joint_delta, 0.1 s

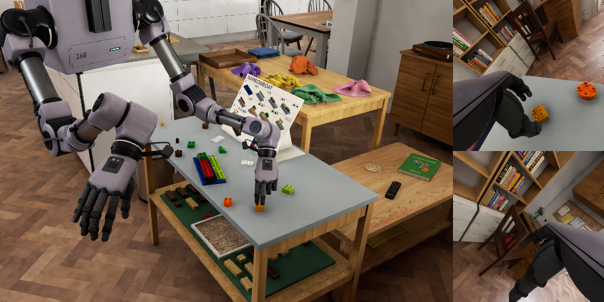R joints 42 5 84 139 93 -141, 663 -347 340, 5 -28 -96, 52 -81 27, 96, tips 15 -12 123, 26 105 124, 5 106 125, -16 106 122, -40 102 103. L joints 22 11 67 43 -71 -62, 551 280 58, 0 0 -100, -61 79 0, 54, tips 15 -12 124, 24 -82 125, 5 -82 125, -11 -40 66, -27 -38 59. Torso joints 615. Base. Camera 1303 -690 869, -61 65 -46, 72 69 1

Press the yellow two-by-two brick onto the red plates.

Rt500500500i500500500 L509496449505531469485t500491500i499508500m500508500r500500500l500500500 B500500500
